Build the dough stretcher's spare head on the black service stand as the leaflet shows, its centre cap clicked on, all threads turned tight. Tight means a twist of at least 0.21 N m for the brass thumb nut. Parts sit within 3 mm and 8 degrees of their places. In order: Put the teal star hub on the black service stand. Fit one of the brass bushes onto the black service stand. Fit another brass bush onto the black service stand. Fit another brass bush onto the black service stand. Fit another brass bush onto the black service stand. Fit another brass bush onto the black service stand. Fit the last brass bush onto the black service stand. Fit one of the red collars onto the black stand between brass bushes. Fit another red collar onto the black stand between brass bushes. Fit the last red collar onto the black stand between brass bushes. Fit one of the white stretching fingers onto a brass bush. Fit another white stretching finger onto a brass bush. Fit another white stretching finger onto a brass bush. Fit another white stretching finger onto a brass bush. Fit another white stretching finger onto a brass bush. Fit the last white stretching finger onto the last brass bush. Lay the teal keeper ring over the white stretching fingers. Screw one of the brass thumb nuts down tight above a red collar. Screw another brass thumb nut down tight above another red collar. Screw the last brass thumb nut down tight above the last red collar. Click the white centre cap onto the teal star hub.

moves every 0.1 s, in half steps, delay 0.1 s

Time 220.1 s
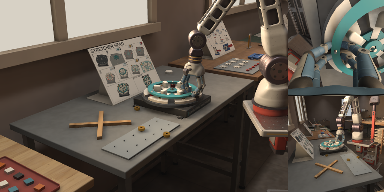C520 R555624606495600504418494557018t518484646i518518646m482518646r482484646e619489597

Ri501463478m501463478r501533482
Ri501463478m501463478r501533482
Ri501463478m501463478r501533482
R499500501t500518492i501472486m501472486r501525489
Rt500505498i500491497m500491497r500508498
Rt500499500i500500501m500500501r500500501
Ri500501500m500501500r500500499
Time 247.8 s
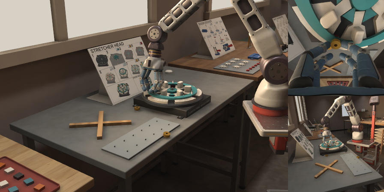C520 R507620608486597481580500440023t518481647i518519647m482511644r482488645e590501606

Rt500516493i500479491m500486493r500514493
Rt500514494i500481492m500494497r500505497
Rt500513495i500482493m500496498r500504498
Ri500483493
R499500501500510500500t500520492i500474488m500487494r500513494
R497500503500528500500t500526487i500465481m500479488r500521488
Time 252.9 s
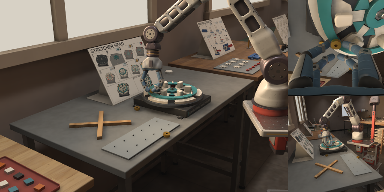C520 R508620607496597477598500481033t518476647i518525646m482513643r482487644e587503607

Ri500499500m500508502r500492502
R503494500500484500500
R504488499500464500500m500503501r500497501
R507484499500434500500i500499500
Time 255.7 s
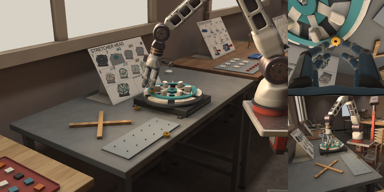C520 R505615611476597501496500400032t518476647i518524646m482524647r482476647e596498601

R500510492500416500500
R503512492500414500500
R504516493500410500500
R504514493501418501500
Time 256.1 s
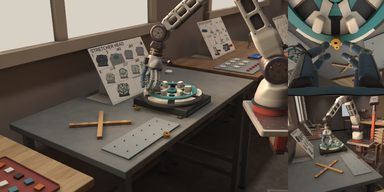C520 R506618609481597486557500418032t518476647i518524646m482524647r482476647e593500604

R503512494500440500500
R504508496500462500500t500504500i500498500m500497500r500503500
Rt500506500i500496500m500495500r500505500
Rt500506500i500496500m500495500r500505500
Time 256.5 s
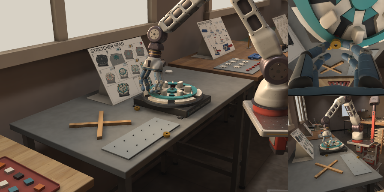C520 R507620608486597481580500440028t518479647i518523646m482521647r482479647e590501606

Rt500501499i500496500m500495500r500505500
Ri500496500r500504500
Rt500509497i500492497m500492497r500508497
Rt500517494i500482493m500483492r500517492
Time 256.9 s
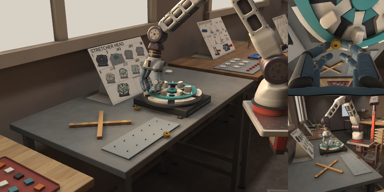C520 R507620608486597481580500440024t518480647i518520646m482515646r482485646e590501606

Rt500523491i500474488m500476488r500524488
Rt500520492i500475489m500483492r500517492
Rt500518493i500477491m500490496r500510496
Rt500516494i500480492m500493497r500508497
Rt500515495i500482493m500495498r500506498
Rt500513495i500484494m500496498r500504498
R500500500500508500500t500519492i500476490m500489495r500511494
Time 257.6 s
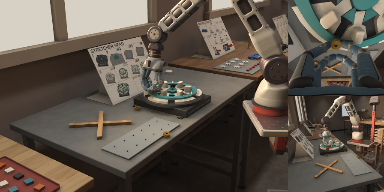C520 R507620608486597481580500440022t518482647i518519646m482506642r482494642e590501606

R499500501500526500500t500527486i500465481m500478487r500522486
R497500503500548500500t501528486m500478486r500523486
R496500507499572499500t501529486i500463480m500477486r500524486
R496498507499586499500
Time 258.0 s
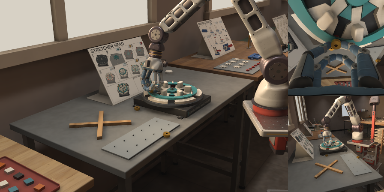C520 R506620609481597486561500421021t518482646i518519646m482505642r482495642e592500604

R497498508500586500500
R500500508500582500500
R501500507500582500500
R501500507500582500500
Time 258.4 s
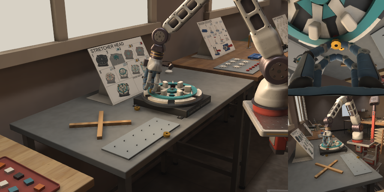C520 R505620611477597498510500401021t519483647i518519646m482505642r482495642e593499602

R501500507500580500500
R504500507500582500500
R506500506500586500500
R506500506500590500500
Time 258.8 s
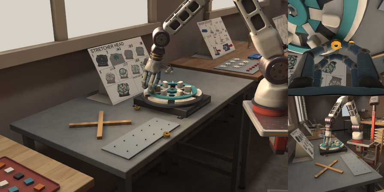C520 R506620613480597514444501417021t519483647i518519646m482505642r482495642e592500599

R508500506500598500500
R510500504499604501500
R510500502499608501500
R511500500499612499500
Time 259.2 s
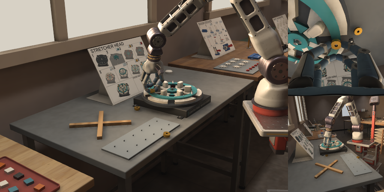C520 R508620615494597524403500476021t519483646i518519646m482505642r482495642e587502597

R510500499499614499500
R510500496500614500500
R507500493500612500500
R506500492500612500500
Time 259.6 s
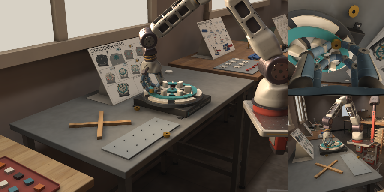C520 R511620614514597520418500557021t519483646i518519646m482505642r482495642e581507599

R504500490500614500500
R503500489500614500500
R500500489500614500500
R497500489500614500500
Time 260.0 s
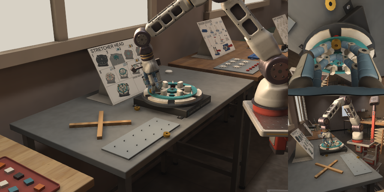C520 R513620611524597503489499599021t519483647i518519646m482505642r482495642e578509602

R496500490499612501500
R494500491499612501500
R492500491499614499500
R490498493499614499500
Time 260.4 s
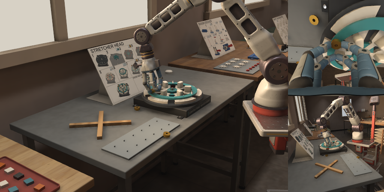C520 R512620608518597484567500574021t519483647i518519646m482505642r482495642e580508606

R490498496500612500500t500521491i501471487m500485493r500515492
R490500498500612500500t500517494i501477491m500491496r500509496
R492500500499590501500t500514495i501482493m500495498r500505498
R494500500499560501500t500512496i502486495m500498499r500502499
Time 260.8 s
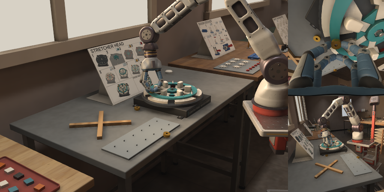C520 R509620607501597476600500501022t518482647i518519646m482506642r482495643e586504607

R497500500500532500500t500510497i502489497m500501501r500499501
Rt500508497i502491497m500503501r500497501
Rt500507498i502493498m500504502r500496502
Rt500506498i502494498m500504501r500496501
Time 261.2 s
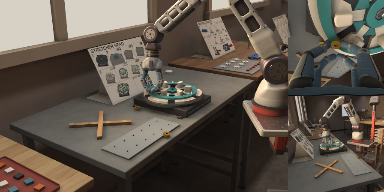C520 R508620607495597477598500481023t518481647i518520646m482508644r482492644e587503607

Ri502495498m500503501
Rt500503499i501497499m500500499r500500499
Rt500500499i500499500m500498499r500502499
Rt500499500i500501500
R500500500m500499500r500500501
Rt500499500i500501500m500501500r500499500
Rt500498500i500502500m500503500r500498500
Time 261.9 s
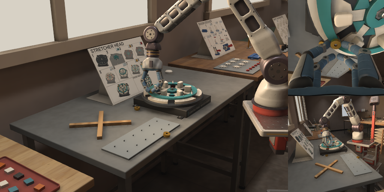C520 R508620607496597477598500481027t518479648i518521646m482510644r482490644e587503607

Rt500495499i500505500m500508501r500493500
Rt500496499i500505500m500511502r500489502
Rt500499499i500503500m500510502r500489502
Ri500501500m500507502
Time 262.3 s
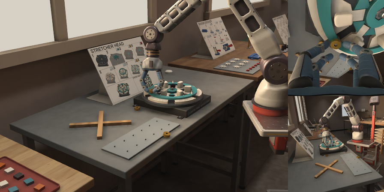C520 R508620607496597477598500481035t518475646i518526646m482520645r482481646e587503607

R501496501500486500500t500501500i500499500m500504501r500496501
R503490500500466500500i500498500
R508484500500438500500
R510482502500412500500r500499500
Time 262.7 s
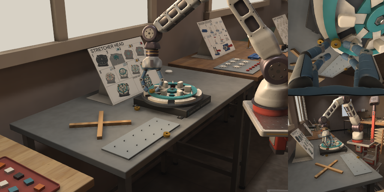C520 R509618607502597476600500507033t518476646i518525646m482523646r482477646e586504607

R511484503500398500500
R510490504501394499500
R508494506501392499500
R506498509500392500500
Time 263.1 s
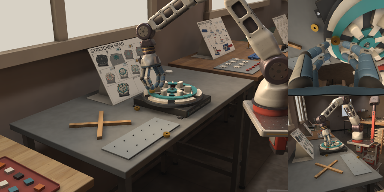C520 R512616609519597485565499576033t518476646i518524646m482523646r482476646e582507605

R506500511500392500500
R504500510500394500500
R501500510500394500500
R498500513501392501500
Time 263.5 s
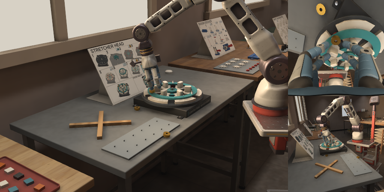C520 R513616611525597503489500599033t518476646i518524646m482523646r482476646e580508602

R496500513501392501500
R494500508500394500500
R493500507500394500500
R491500506501394501500
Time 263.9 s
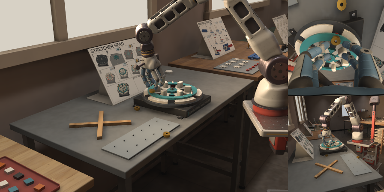C520 R511616614515597519420500560033t518476646i518524646m482523646r482476646e583505598

R489500506501394501500
R489500503500392500500
R489498500500392500500
R489500497501394501500
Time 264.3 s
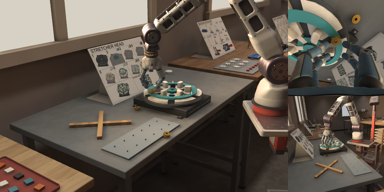C520 R508615615496597524401500483033t518476646i518524646m482523646r482476646e589501597

R490500496501396501500
R492498494500400500500
R493502496500406500500
R494508494500412500500
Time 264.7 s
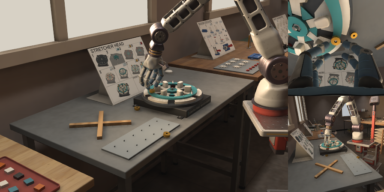C520 R506616614482597516433500426033t518476646i518524646m482523646r482476646e594499598

R494510491500416500500
R497512491501416501500
R500514492501416501500
R500514492500424500500
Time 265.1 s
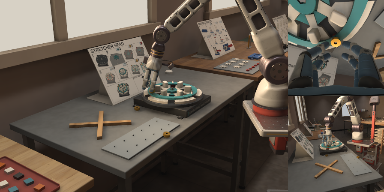C520 R505618611476597501499500400033t518476646i518524646m482523646r482476646e595498601

R499512493500442500500
R500506497500464500500
R501502499500482500500
hold
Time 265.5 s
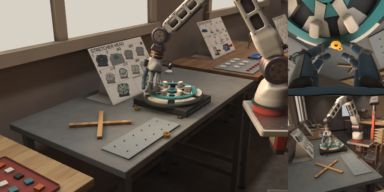C520 R505620610477597493528500404033t518476646i518524646m482523646r482476646e593499603

hold
R500502500t500501500m500499500r500501500
R500502500500502500500t500504500i500496500m500496500r500504500
Rt500505500
Rt500505500i500495500m500496500r500504500
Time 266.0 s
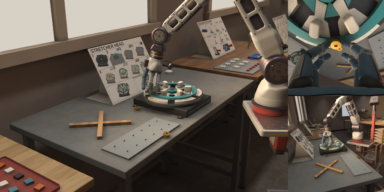C520 R505620610477597493529500404028t518479646i518522646m482521646r482478646e593499603

Rt500502500i500495500m500496500r500504500
Rt500504498i500494498m500495498r500505498
Rt500514494i500480492m500481492r500519492
R500500500500502500500t500523489i500468484m500471485r500529485
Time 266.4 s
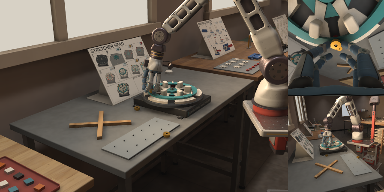C520 R505620610477597493529500404024t518480646i518520646m482516645r482484645e593499603

R500500500500514500500t500526487i500464480m500472484r500528484
R500500503500526500500t500527487i500463480
R500500503500530500500m500479488r500522488
R500500503500532500500
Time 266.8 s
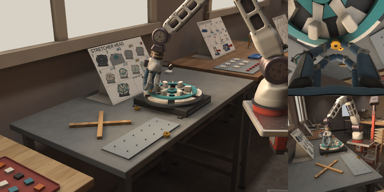C520 R505621610476597496516500401021t518482646i518518646m482505641r482495641e593499602

R500500503500532500500
R500500503500530500500
R500500503500530500500
R500500503500530500500
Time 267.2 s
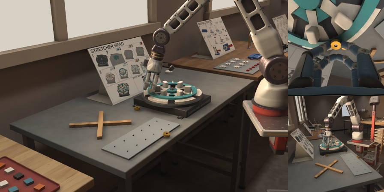C520 R505621611476597502493500400021t518482646i518518646m482505641r482495641e593499601

R503500503500530500500
R503500503500530500500
R500500503499530499500
R500500503499528499500
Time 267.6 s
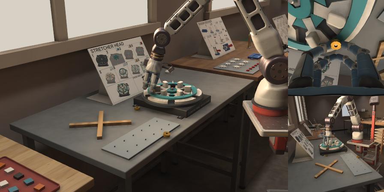C520 R505620612477597508470500405021t518482646i518518646m482505641r482495641e593499600

R501500501500516500500
hold
hold
R500500500500512500500
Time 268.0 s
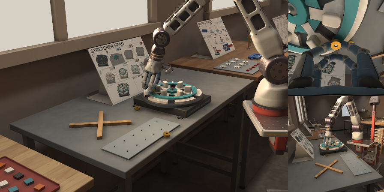C520 R505621613478597510461500408021t518482646i518518646m482505641r482495641e593499600

R501500501500522500500
R501500501500526500500
R503500503500526500500
R503500503500526500500
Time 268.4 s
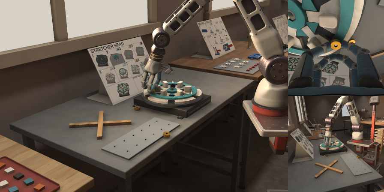C520 R506620613479597513449500414021t518482646i518518646m482505641r482495641e592499599

R501500501500526500500
R501500501500526500500
R501500501500526500500
R501500501500526500500
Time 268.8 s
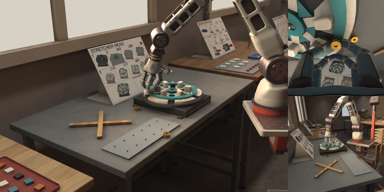C520 R506620614483597517431500427021t518482646i518519646m482505641r482495641e591500598

R503500503500526500500
R503500503500526500500
R501500501500526500500
R503500500500526500500
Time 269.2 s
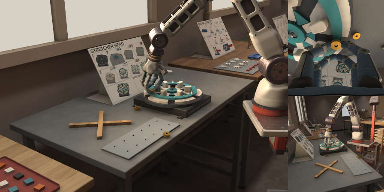C520 R507620614486597520418500442021t518482646i518519646m482505641r482495641e590501598

R503500500500526500500
R501500501500516500500
hold
hold
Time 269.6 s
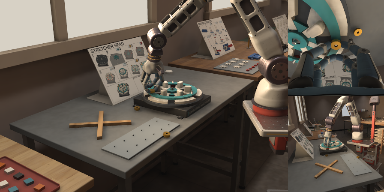C520 R507620615489597522411500455021t518482646i518519646m482505641r482495641e589501598

R501500501499510499500
R501500501499522499500
R503500500500526500500
R503500500500526500500
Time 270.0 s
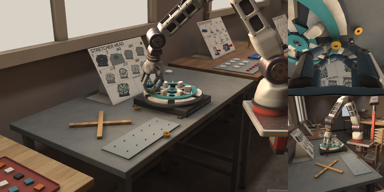C520 R508620615492597523407501464021t518482646i518518646m482505641r482495641e588502597

R503500500500526500500
R503500500500526500500
R503500500500526500500
R503500500500526500500
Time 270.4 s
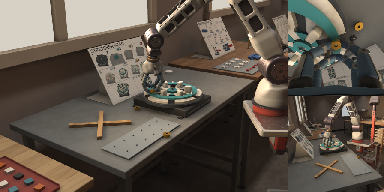C520 R508620615496597524401500484021t518482646i518519646m482505641r482495641e587503597

R503500500500526500500
R503500500500526500500
R503500500500526500500
R503500500500526500500
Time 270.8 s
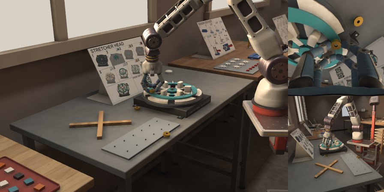C520 R509620615501597525400500503021t518482646i518519646m482505641r482495641e585504597

R503500500500526500500
R503500500500526500500
R503500500500516500500
hold
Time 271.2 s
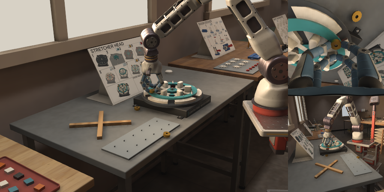C520 R510621615506597524402500522021t518482646i518519646m482505641r482495641e584504597

hold
R501500501500510500500
R503500500500522500500
R503500500500526500500
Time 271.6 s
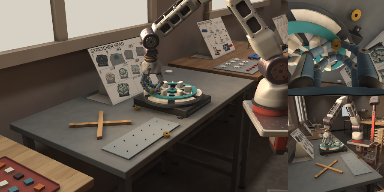C520 R510620615507597524404500528021t518482646i518519646m482505641r482495641e584505597

R503500500500526500500
R503500500500526500500
R503500500499526499500
R503498500500526500500
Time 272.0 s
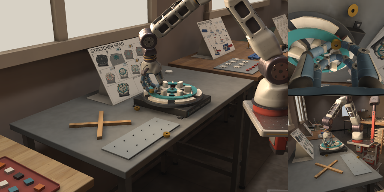C520 R511620615511597522411500546021t518482646i518519646m482505641r482495641e582506598

R503498500500526500500
R503500500500526500500
R501500499500526500500t500526488i499463479m500478487r500521487
R501500499500526500500
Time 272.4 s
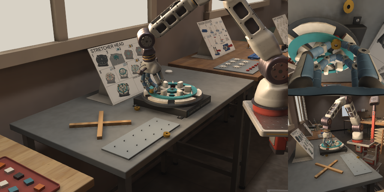C520 R512620614515597519422500563021t518482646i518519646m482505641r482495641e581507598

R503500500500528500500
R503500500500528500500
R501498499500524500500
R501498499500514500500
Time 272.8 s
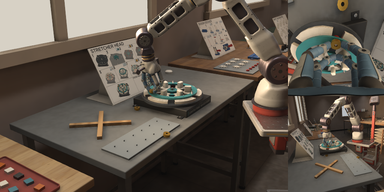C520 R512621614519597516435500576021t518482646i518518646m482505641r482495641e580508599

hold
hold
R500498500506500492500
R497496497513500482500
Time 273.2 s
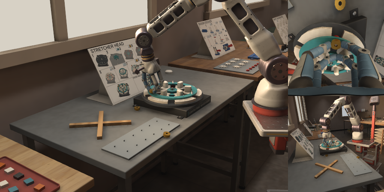C520 R512620614520597515440500580021t518482646i518518646m482505641r482495641e579509599

R497498497517500478500
R497498497516500479500
R499498499509500486500
hold
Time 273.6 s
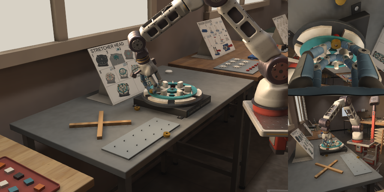C520 R512620613534590526440500580021t518482646i518519646m482505641r482495641e572514596

hold
Rt500520491i499471486m500483491r500516491
Rt500507498i500489497m500494498r500506498
Rt500499500i500500501m500499500r500500501
Ri500501500m500500499r500499500
Rm500500499
Rt500500499i500500499m500500499r500500499
Rt500497500i500502500m500502500r500498500
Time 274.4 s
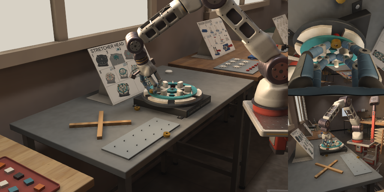C520 R512620613535590526440500580026t518480646i518521646m482507642r482493642e572514596

Rt500495500i500504500m500509502r500492502
Rt500495500i500504500m500512503r500487503
Rt500498500i500502500m500512503r500488503
R500498500t500501500m500508502r500491502
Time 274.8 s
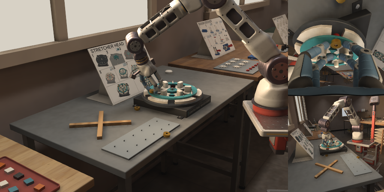C520 R512620613535590526440500580034t518475646i518525646m482518645r482482645e572514596

R500494500497500506500i500499500m500505502
R500488500493500510500r500497501
R501484501491500511500m500502501r500498501
R501484501491500511500
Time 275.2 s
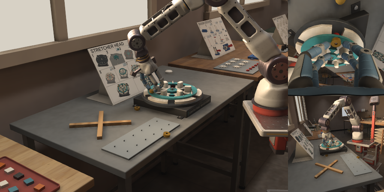C520 R512618613530593522440500580032t518476646i518524646m482523646r482477646e575511597

R501486501494500511500
R501492501494498511500
R503496503491482511500
R500498506490460510500
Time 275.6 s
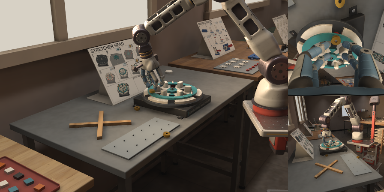C520 R512616614521596518436500577032t518476646i518524646m482524647r482476647e581507598

R494500506494434506500
R491502506499414501500
R491500503500406500500
R491500503500404500500
